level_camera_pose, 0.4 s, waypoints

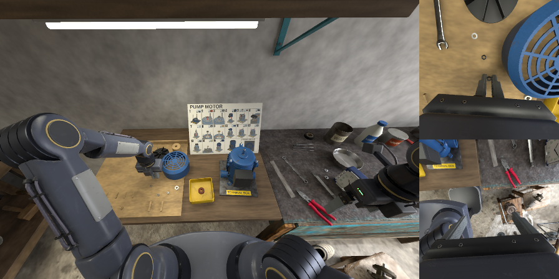R 373 403 132, 0 100 0, 100 0 3, 104. L -280 676 381, 0 100 0, 100 0 3, 10. Base. Camera 1575, 0 73 69, 100 0 0
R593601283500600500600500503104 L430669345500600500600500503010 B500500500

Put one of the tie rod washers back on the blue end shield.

L439649347500600500599500490006
